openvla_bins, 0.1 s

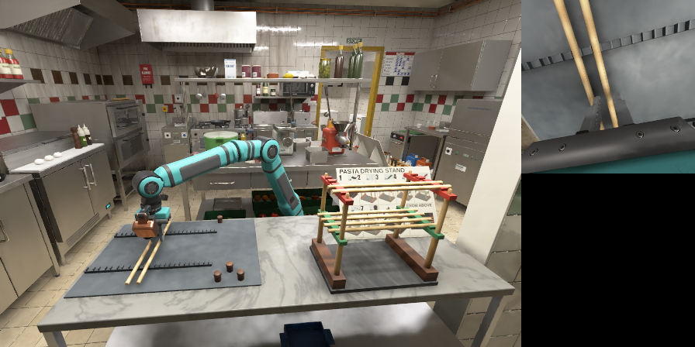R -395 247 900, 0 94 34, 100 -3 8, 23. Base. Camera 589, 0 -94 -34

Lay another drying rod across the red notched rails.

128 132 129 128 128 128 53 128 128 128
